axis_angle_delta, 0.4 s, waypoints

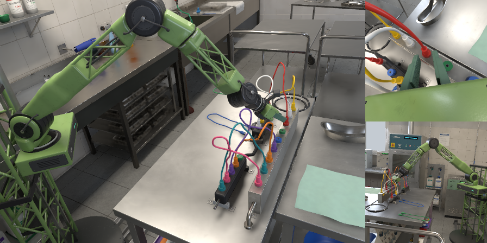R 1098 -260 143, 76 1 -65, 2 -100 0, 28. Base. Camera 510 -1183 829, 14 84 -53, 96 -24 -12

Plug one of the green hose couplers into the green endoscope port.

position: -6.2 1.5 3.8; rotation: 0.72 0.15 -0.68 14.0
base: 0.0 0.0 0.0
